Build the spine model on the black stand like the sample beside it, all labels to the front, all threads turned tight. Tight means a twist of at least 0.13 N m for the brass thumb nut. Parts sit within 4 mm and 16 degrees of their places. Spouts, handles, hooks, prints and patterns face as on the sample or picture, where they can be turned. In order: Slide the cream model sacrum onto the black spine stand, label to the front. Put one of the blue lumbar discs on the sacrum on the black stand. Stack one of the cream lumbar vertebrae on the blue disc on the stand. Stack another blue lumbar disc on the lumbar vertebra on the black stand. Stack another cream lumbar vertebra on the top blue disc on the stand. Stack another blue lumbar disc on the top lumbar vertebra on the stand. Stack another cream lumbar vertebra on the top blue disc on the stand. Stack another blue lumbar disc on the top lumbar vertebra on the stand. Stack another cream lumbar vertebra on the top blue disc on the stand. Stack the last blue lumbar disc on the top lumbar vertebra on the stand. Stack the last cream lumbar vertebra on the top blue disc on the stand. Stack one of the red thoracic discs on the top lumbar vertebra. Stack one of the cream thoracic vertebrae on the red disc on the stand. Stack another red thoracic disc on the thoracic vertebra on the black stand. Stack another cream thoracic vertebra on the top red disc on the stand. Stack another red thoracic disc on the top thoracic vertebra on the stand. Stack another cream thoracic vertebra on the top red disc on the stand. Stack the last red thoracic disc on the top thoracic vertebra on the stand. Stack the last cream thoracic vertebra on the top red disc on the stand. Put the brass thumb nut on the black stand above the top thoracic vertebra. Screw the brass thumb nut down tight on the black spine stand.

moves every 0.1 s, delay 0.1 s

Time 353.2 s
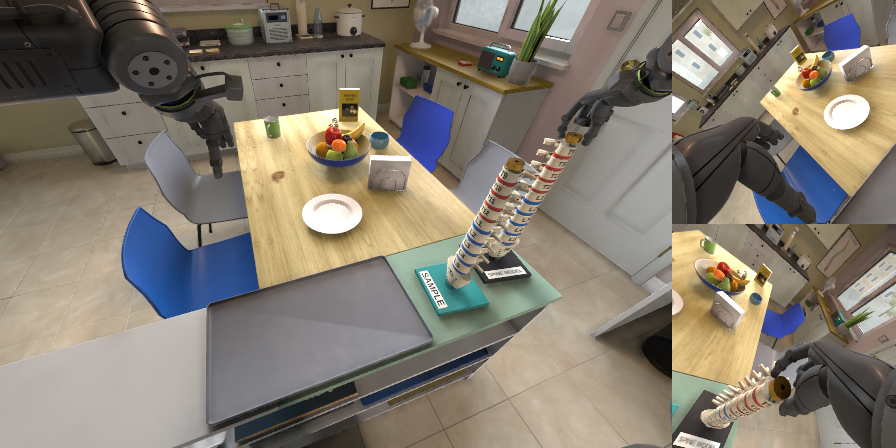C544 R622562379499600500505500600006t497526604i527553605m506538558r491535552l482534548e614538284 L453556349500600500514500401081t513510603i518411604m503410605r489410602l476412586e403510271 E492544

Rt510506500i495492498
Ri495492498
Rt510506499i494492497
Rt511506499i494493497
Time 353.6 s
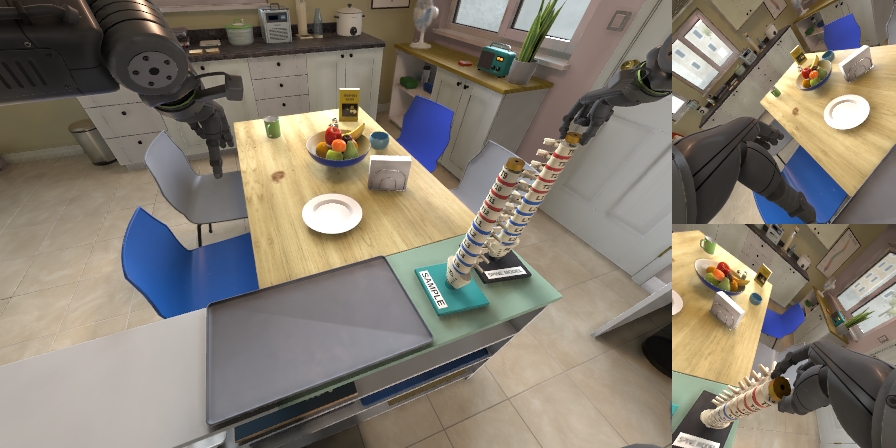C544 R622561379499600500505500600005t500527604i525552605m506538558r491535552l482534548e614538284 L453556349500600500514500401081t513510603i518411604m503410605r489410602l476412586e403510271 E492544

Rt511507498i493493497
Rt512508498i494492497
Ri494491497
Rt510510497i496490497
